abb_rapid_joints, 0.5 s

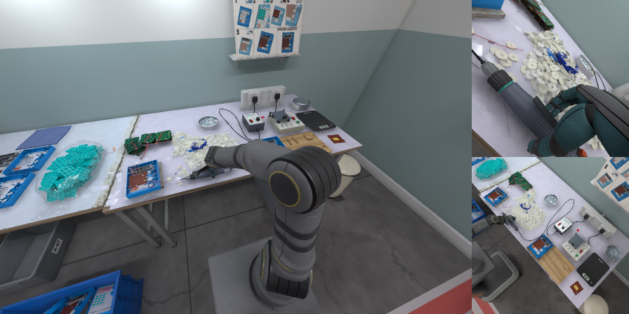R joints 27 10 45 121 -47 22 54, 487 104 23, 0 0 -100, 100 2 0, 48, tips 13 9 105, 20 69 106, 5 69 106. Torso joints 339. Base. Head -17 45. Camera 17 135 574, 68 -21 -71, -29 -96 0
MoveAbsJ [27.3,10.4,45.3,120.5,-47.3,22.0,54.0], vmax, fine, tool0;
g_MoveTo 47.6;
Set_thumb [13.0,9.1,104.8];
Set_index [19.8,69.3,105.6];
Set_middle [5.1,69.3,105.7];
Set_torso [338.9];
Set_base [0.0,0.0,0.0];
Set_head [-17.1,45.1];

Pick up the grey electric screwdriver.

MoveAbsJ [34.2,5.2,51.2,117.3,-29.0,26.1,37.1], vmax, fine, tool0;
g_MoveTo 47.8;
Set_thumb [13.2,8.8,104.8];
Set_index [19.7,69.6,105.6];
Set_middle [5.0,69.4,105.7];
Set_base [0.0,0.2,0.0];
